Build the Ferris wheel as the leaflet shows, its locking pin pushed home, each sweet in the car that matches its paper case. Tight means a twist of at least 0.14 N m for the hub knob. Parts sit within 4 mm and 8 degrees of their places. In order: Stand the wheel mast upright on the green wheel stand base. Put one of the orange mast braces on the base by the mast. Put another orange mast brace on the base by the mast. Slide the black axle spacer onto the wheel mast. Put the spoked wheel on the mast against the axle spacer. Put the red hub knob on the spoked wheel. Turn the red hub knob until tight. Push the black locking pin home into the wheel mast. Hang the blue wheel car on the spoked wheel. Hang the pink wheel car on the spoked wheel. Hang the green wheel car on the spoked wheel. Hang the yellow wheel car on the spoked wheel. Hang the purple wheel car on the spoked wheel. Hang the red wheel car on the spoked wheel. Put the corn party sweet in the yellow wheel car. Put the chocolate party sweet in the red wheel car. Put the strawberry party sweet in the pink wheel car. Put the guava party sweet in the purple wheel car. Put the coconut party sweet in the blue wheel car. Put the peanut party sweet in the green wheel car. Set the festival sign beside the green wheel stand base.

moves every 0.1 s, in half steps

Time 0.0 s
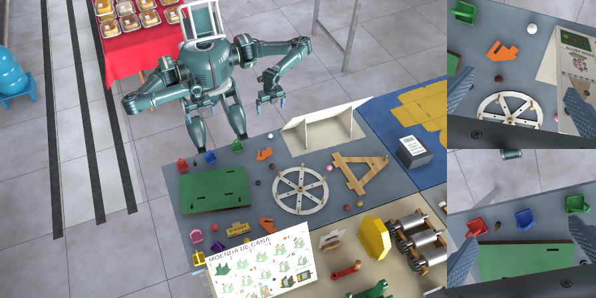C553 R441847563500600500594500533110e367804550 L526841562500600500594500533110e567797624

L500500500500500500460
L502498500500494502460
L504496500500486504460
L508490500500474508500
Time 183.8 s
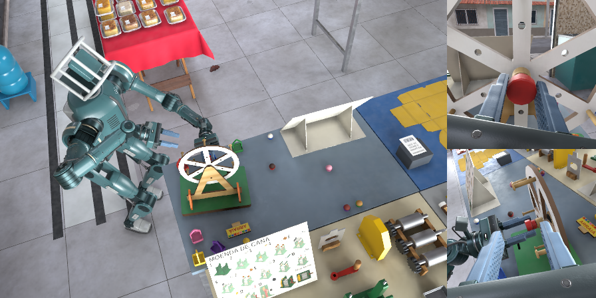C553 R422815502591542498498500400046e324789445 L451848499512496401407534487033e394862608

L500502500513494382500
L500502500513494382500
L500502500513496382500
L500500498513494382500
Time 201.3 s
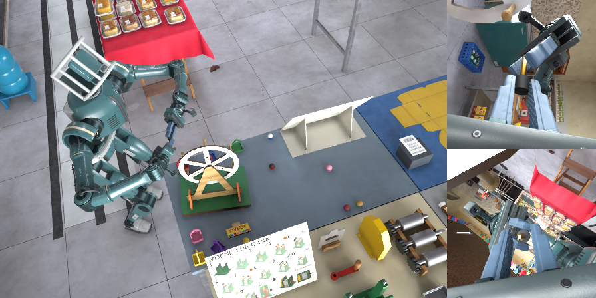C553 R410826511513531594434573485024e331824439 L407827516479517404471405490017e405833641

R500498494
R498494482
R495488466
R493484452
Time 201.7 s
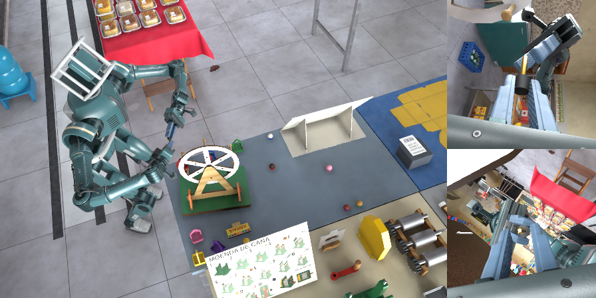C553 R409824507513531594434573485024e330823438 L407827516479517404471405490017e405833641

R493484452
R495488462
R495492476500498500500 L506504500500500496500
L514512502502500488500
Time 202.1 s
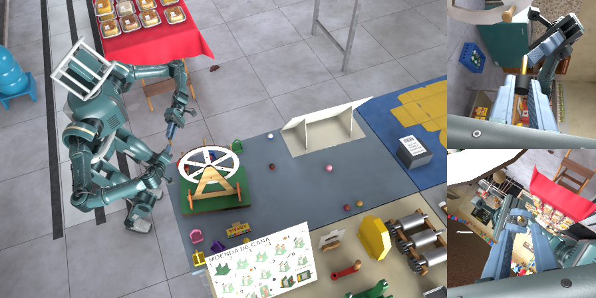C553 R408822500512531594434574485024e328823438 L408827516480517404469405489017e405833641

R500500498 L528524503503502476500
L542538503505504462500
L558552501507504448500
L570564498509504436500
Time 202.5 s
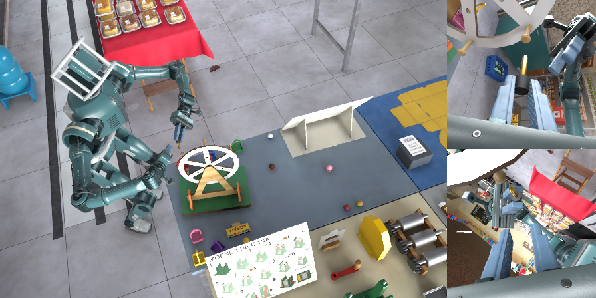C553 R408822500512531594434574485024e328823438 L416834517483525405447416487017e404835639

L578570492510506430500
L582574486510506428500
L584576476510506430500
L585578470510504428500
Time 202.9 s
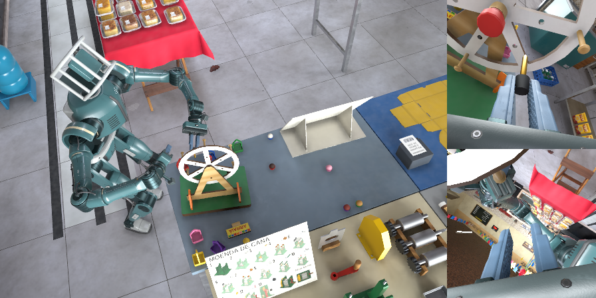C553 R408822500512531594434574485024e328823438 L435851513496539408410459486017e405839632

L579572466509504434500
L569564467507504442500
L555548473505502454500
L538534479505502468500
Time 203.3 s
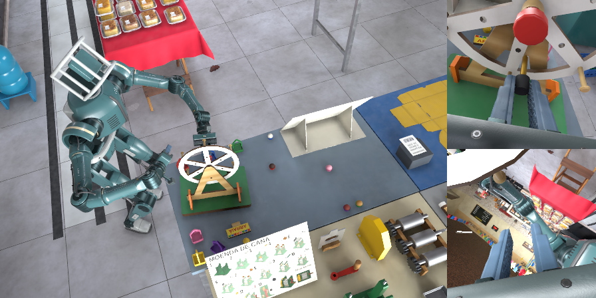C553 R408822500512531594434574485024e328823438 L448864507510543410401496487017e404843621

L522518488504500482500
hold
hold
hold
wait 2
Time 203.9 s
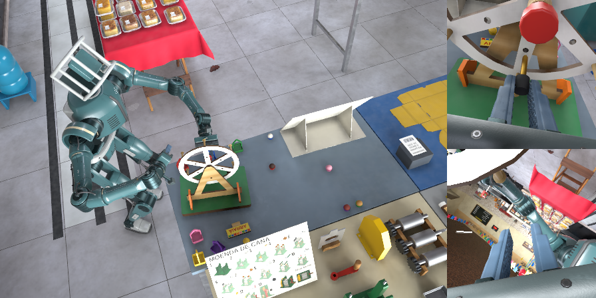C553 R408822500512531594434574485024e328823438 L450865506512544411401502487017e404844619

L502498498502500500500
L502496494504500500500
L502494492508500502500
L502496492508500502500
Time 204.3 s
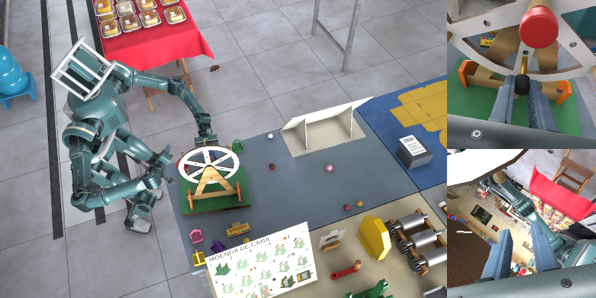C553 R408822500512531594434574485024e328823438 L451864505512546412401502487017e404842617

L502498492506500500500
L500498490504500500500
L500498488
L502500488
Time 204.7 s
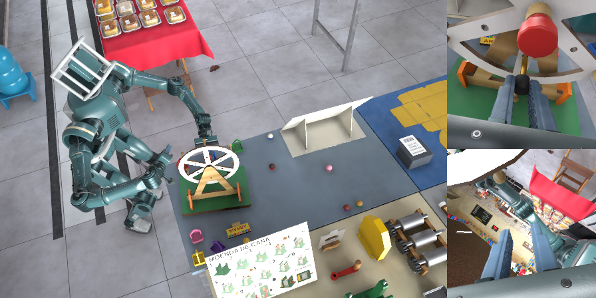C553 R408822500512531594434574485024e328823438 L451864503512549414401502488017e404840614

L502502490
L502500490
L500500488
L502500488
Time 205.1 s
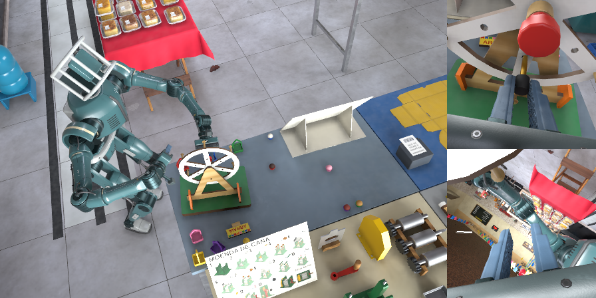C553 R408822500512531594434574485024e328823438 L451864501512549414401502487017e404839611

L502500488
L502500488
L500500488
L500498488
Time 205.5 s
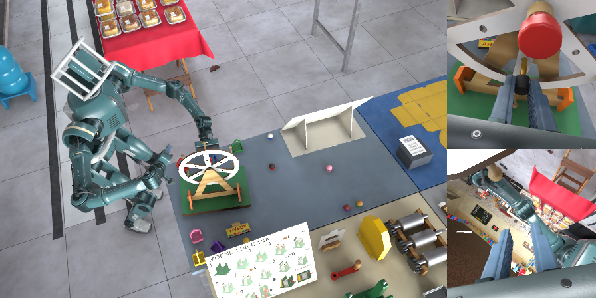C553 R408822500512531594434574485024e328823438 L451864499512549414401502488017e403839608

L500498488
L500498490
L502500490
L502500488
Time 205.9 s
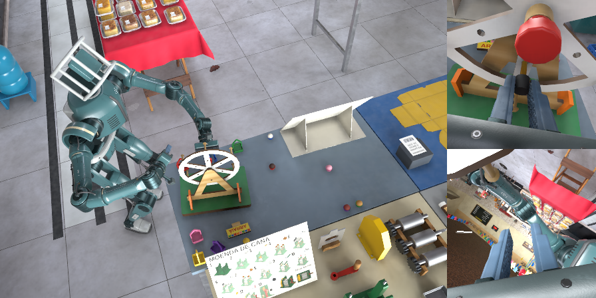C553 R408822500512531594434574485024e328823438 L451864496512549414401502487017e403839606

L500500488
L502500488
L502500490
L502500488
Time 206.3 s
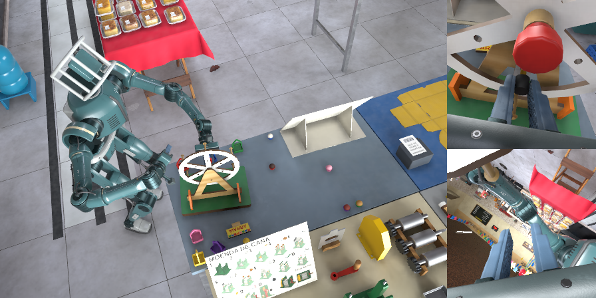C553 R408822500512531594434574485024e328823438 L452864494512549414401502488017e402839603

L502500488
L502498488
L502498490
L502500492
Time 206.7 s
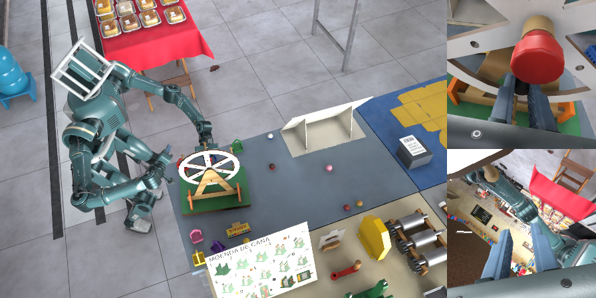C553 R408822500512531594434574485024e328823438 L452865492512549414401502488017e401838599

L502500492
L500500492
L500500498498500500500
L500500504496500500500
